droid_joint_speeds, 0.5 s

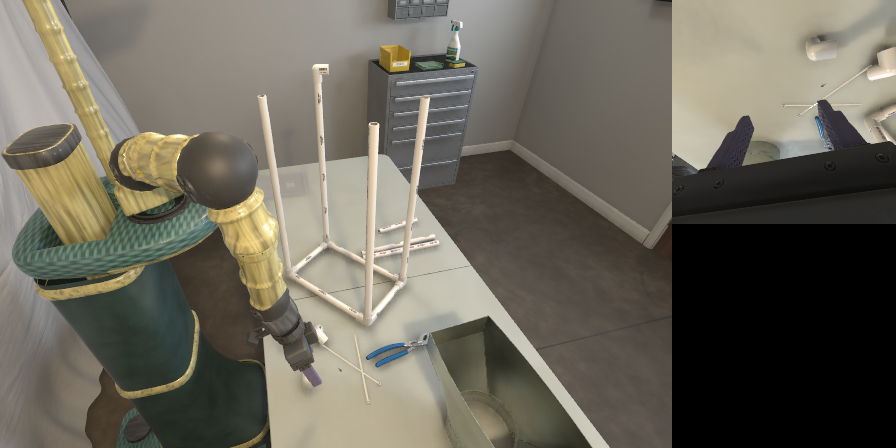R joints 59 66 9 125 -5 -24 -56, 343 -298 174, 28 -10 -96, -5 99 -12, 76. Torso joints 903. Camera 318 -742 919, 16 77 -61, 97 -22 -3

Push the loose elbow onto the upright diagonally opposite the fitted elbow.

[0.44, 0.55, 0.12, 0.05, -0.36, -0.46, -0.07, 0.31, 0.000]
